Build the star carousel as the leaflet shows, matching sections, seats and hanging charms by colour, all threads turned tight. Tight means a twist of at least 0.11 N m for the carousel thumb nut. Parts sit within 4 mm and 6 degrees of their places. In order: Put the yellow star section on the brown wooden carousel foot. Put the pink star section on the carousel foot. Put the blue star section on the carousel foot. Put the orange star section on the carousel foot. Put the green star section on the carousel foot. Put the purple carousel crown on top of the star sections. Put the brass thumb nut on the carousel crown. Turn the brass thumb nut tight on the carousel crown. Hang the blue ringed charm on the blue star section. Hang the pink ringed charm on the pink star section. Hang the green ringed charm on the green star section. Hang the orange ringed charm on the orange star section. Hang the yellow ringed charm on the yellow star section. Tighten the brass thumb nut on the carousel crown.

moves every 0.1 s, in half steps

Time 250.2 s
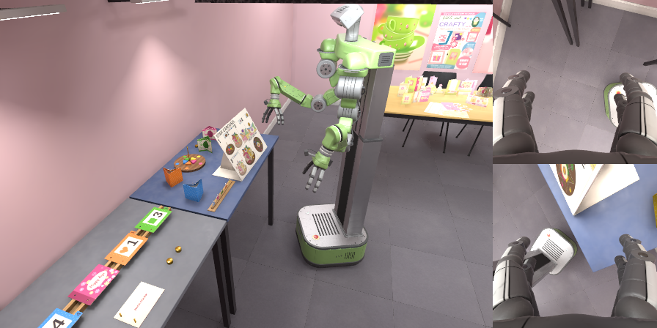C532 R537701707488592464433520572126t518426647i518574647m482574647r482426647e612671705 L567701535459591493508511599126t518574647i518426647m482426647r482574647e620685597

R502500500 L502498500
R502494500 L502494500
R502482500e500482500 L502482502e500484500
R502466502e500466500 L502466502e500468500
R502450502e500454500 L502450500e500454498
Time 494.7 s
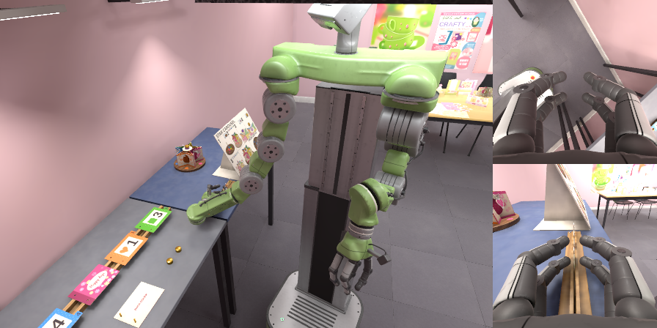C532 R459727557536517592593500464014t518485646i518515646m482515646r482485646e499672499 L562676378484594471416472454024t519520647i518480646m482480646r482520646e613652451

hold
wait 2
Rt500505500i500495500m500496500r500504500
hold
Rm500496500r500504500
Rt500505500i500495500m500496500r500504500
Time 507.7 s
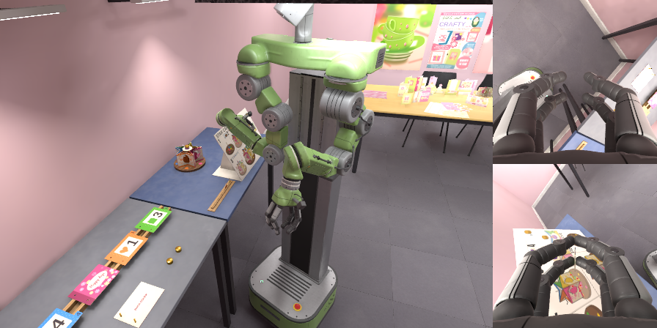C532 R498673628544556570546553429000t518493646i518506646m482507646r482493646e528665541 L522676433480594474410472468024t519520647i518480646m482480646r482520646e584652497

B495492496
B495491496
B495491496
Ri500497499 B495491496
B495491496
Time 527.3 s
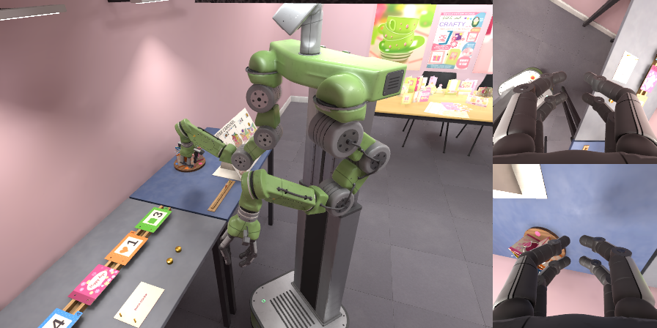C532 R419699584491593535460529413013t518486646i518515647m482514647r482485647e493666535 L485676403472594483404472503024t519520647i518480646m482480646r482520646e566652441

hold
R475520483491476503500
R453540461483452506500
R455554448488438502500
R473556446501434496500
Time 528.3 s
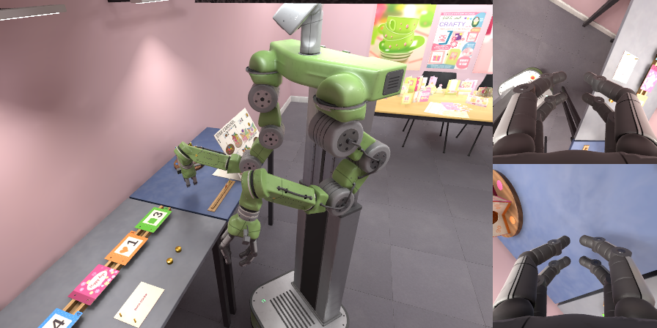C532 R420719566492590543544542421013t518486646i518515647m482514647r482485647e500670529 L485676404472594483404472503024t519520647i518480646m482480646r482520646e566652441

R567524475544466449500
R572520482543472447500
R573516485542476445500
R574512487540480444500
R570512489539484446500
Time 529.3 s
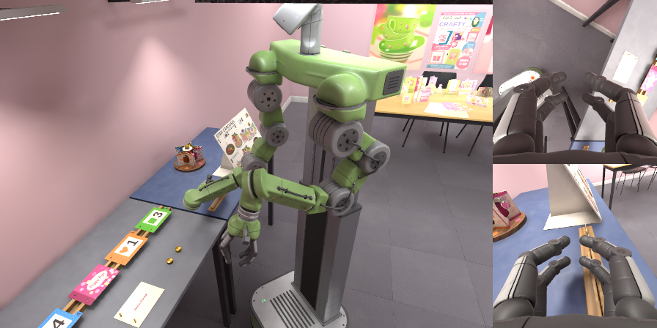C532 R455724562532532589592511463013t518486646i518515647m482514647r482485647e502669523 L485676404472594483404472503024t519520647i518480646m482480646r482520646e566652441

R556506498526500457500
R535504498516500473500
R515500499
hold
hold
R501500502500500500500
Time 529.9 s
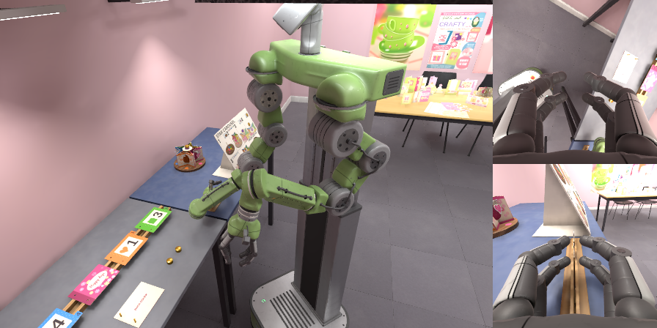C532 R461724561536518592593500464013t518486646i518515647m482514647r482485647e499668522 L485676404472594483404472503024t519520647i518480646m482480646r482520646e566652441

hold
R504504505
R506510511
R506514517
R506514517
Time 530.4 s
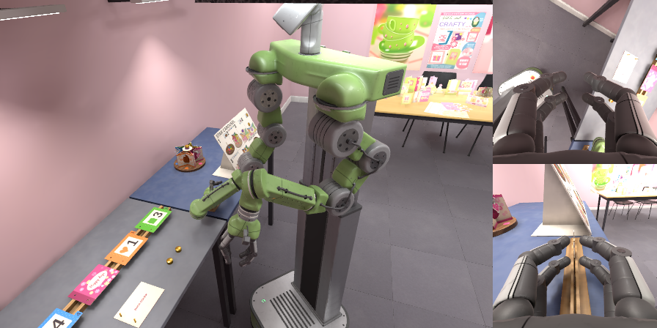C532 R461726563536517592593500464013t518486646i518515647m482514647r482485647e499670522 L485676404472594483404472503024t519520647i518480646m482480646r482520646e566652441

R508510518
R508506518500498500500
R508502518
R508502518
R507500514
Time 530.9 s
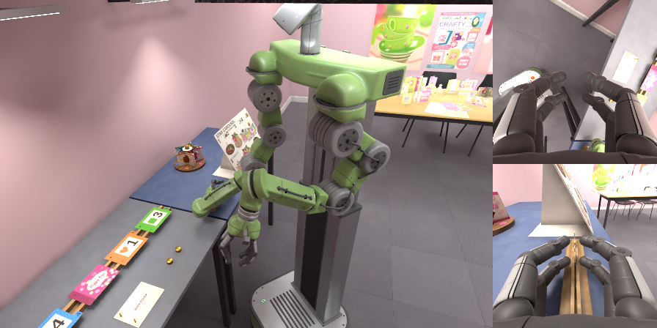C532 R463728568535517592593500464013t518486646i518515647m482514647r482485647e501671523 L485676404472594483404472503024t519520647i518480646m482480646r482520646e566652441

hold
hold
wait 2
R503500501
R502500499
hold
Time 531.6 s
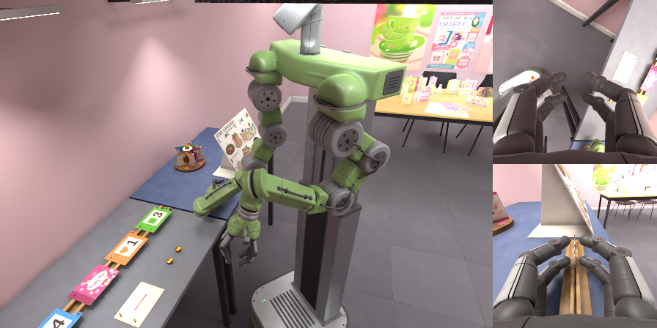C532 R463728569535517592593500464013t518486646i518515647m482514647r482485647e502671524 L485676404472594483404472503024t519520647i518480646m482480646r482520646e566652441

R500500500
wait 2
Rt500502500i500497500m500497500r500503500
Rt500505500i500495500m500495500r500505500
hold
Rt500505500i500495500m500495500r500505500
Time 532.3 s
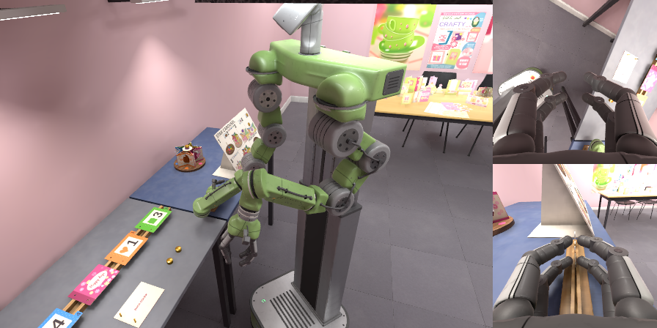C532 R463728569535517592593500464004t518490646i518511647m482510647r482489647e502671524 L485676404472594483404472503024t519520647i518480646m482480646r482520646e566652441

Rt500505500i500495500m500495500r500505500
Rt500505500i500495500m500495500r500505500
Rt500502500i500497500m500498500r500503500
Rt500502498i500495497m500495497r500505497
Rt500502498m500495497
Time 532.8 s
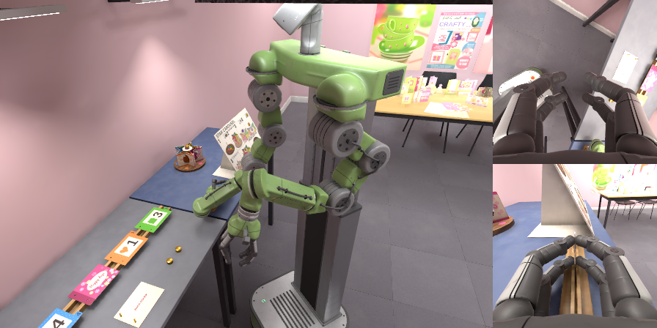C532 R463728569535517592593500464000t518494646i518507646m482507647r482493647e502671524 L485676404472594483404472503024t519520647i518480646m482480646r482520646e566652441

Rt500504497i500493496m500492496r500508496
Rt500502499i500497498m500496498r500504498
hold
Ri500497499
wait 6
R501478502
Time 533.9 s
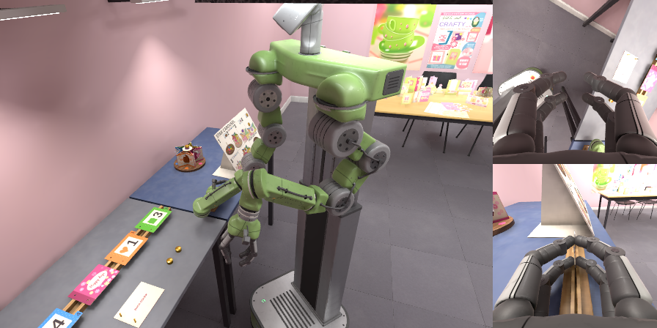C532 R463728569535517592593500464000t518494646i518507646m482507646r482493646e502671524 L485676404472594483404472503024t519520647i518480646m482480646r482520646e566652441

R494458506498502505500
R473456520491504522500
R447466537484508539500
R425472553478512552500
R413474562474516560500
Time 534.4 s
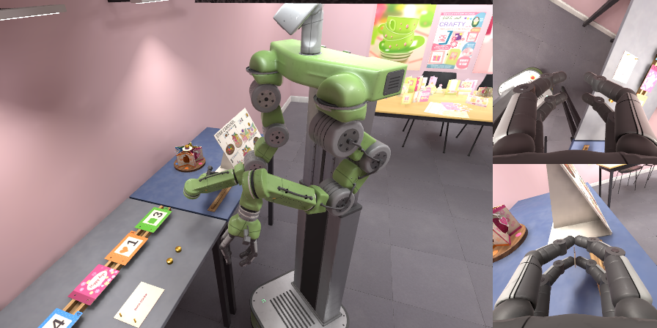C532 R451719577533539586587521456000t518494646i518507646m482507646r482493646e504670526 L486676404472594483404472503024t519520647i518480646m482480646r482520646e566652441

R408474565472520560500
R407474568470524559500
R407474568467528558500
R410474569466532556500
R410472571466534554500
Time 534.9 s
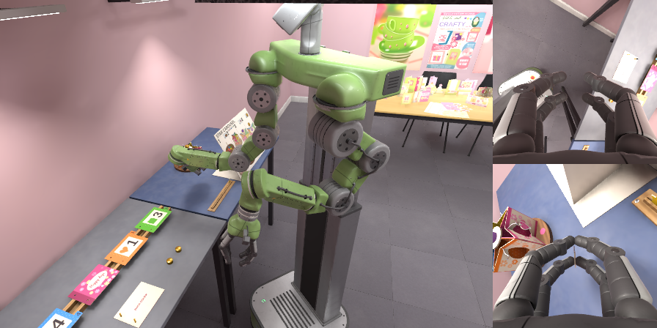C532 R427714594523575563555543429000t518494646i518507646m482507646r482493646e489666533 L485676404472594483404472503024t519520647i518480646m482480646r482520646e566652441

R412472570464536550500
R412474570461540547500
R417474571459542542500
R423476567462540536500
R432478559466538531500
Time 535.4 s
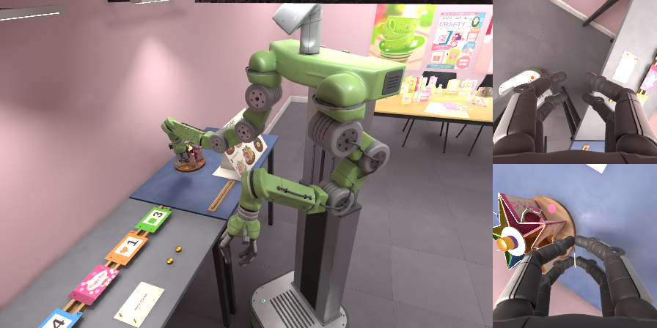C532 R405709611508595529511528405000t518494646i518507646m482507646r482493646e468653552 L485676404472594483404472503024t519520647i518480646m482480646r482520646e566652441

R445482549470532523500
R458484538475526519500
R477490520485516512500
hold
hold
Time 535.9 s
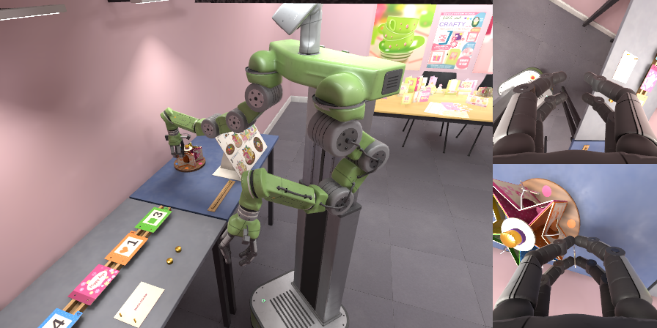C532 R397707618501599514493514401000t518494646i518507646m482507646r482493646e459640565 L485676404472594483404472503024t519520647i518480646m482480646r482520646e567652441

R503498497
hold
hold
R514504504
R524508509
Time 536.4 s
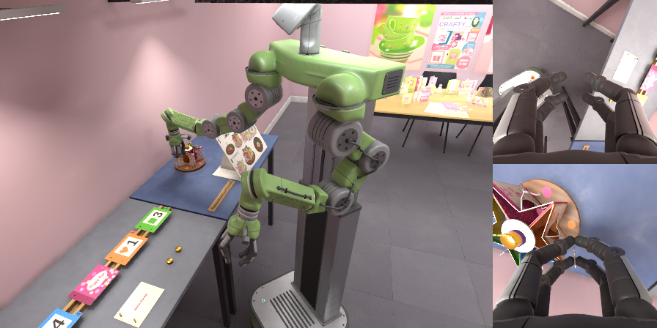C532 R398707618501599514493514401000t518494646i518507646m482507646r482493646e460641565 L485676404472594483404472503024t519520647i518480646m482480646r482520646e566652441

R525510512
R521508512
R514506510
R508506510
R504506511
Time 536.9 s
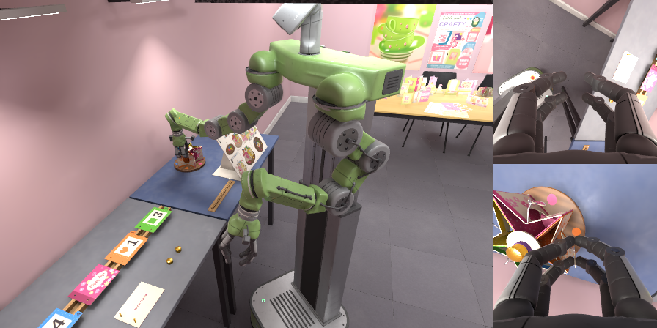C532 R401710621501599514493514401000t518494646i518507646m482507646r482493646e462643566 L485676404472594483404472503024t519520647i518480646m482480646r482520646e566652441

R502504512
hold
R503498503
hold
hold
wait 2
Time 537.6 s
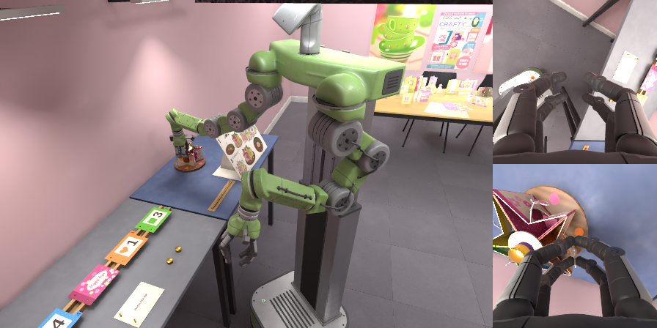C532 R401711623501599514493514401000t518494646i518507646m482507646r482493646e462641567 L485676404472594483404472503024t519520647i518480646m482480646r482520646e566652441

R503498497
R503496497
hold
hold
hold
R504498501
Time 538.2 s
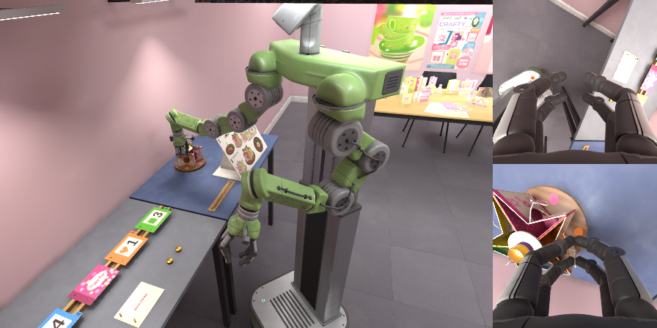C532 R401710622501599514493514401000t518494646i518507646m482507646r482493646e462642567 L485676404472594483404472503024t519520647i518480646m482480646r482520646e566652441

hold
R503500501
R503500501
hold
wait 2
Ri500497499r500503499
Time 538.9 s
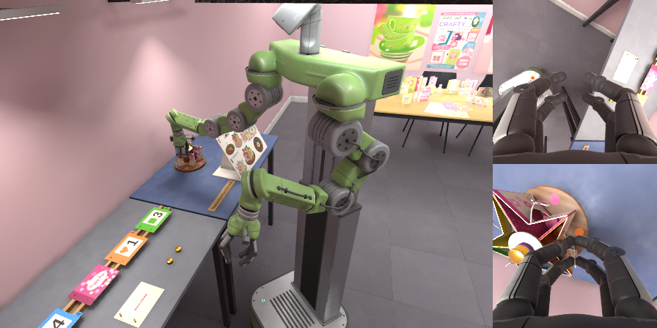C532 R401711623501599514493514401000t518494646i518507646m482507646r482493646e462641567 L485676404472594483404472503024t519520647i518480646m482480646r482520646e566652441

Rt500499500i500500499m500499500r500501500
Rt500497500i500503500m500503500r500498500
Rt500496501i500504501m500504501r500497501
Rm500504500r500497500
Rm500502500
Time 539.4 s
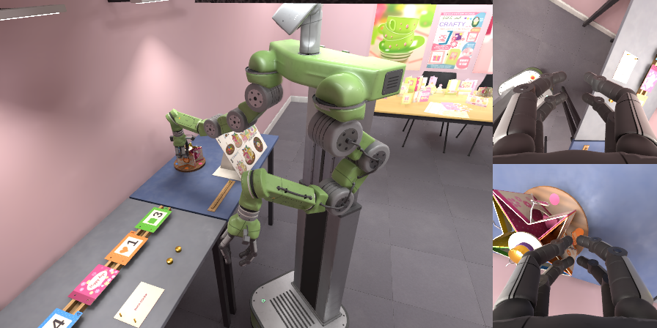C532 R401711623501599514493514401004t518490647i518510647m482511647r482491646e462641567 L485676404472594483404472503024t519520647i518480646m482480646r482520646e566652441

Rt500499500
hold
R503496497r500498501
hold
R503494497
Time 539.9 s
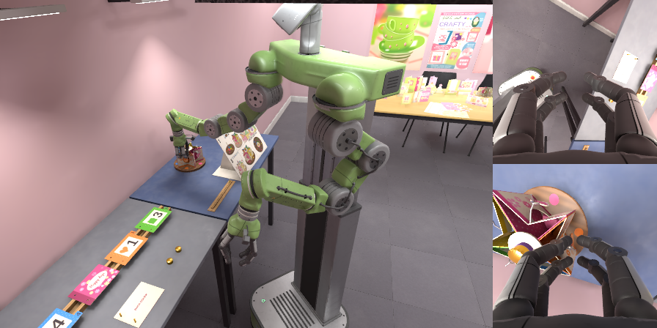C532 R401711623501599514493514401005t518489647i518511647m482511646r482489647e462642567 L485676404472594483404472503024t519520647i518480646m482480646r482520646e566652441

R503490497r500501500
R502482493r500501500
R501476491
R500474487502486499500
R499478484504458499500
